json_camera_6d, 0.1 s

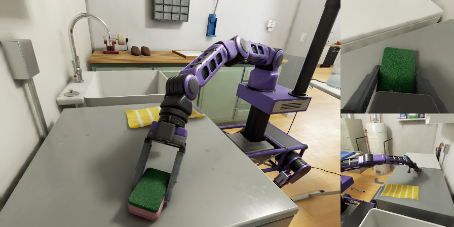R -37 155 358, -28 90 -34, -95 -21 21, 61. Camera 319, 5 -90 -44
{"arm": {"position": [-0.037, 0.155, 0.358], "rotation": [-0.118, -0.383, -0.916, -0.954, -0.214, 0.212], "gripper": 0.061}}

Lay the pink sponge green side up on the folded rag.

{"arm": {"position": [-0.037, 0.155, 0.358], "rotation": [-0.119, -0.381, -0.917, -0.953, -0.214, 0.213], "gripper": 0.057}}
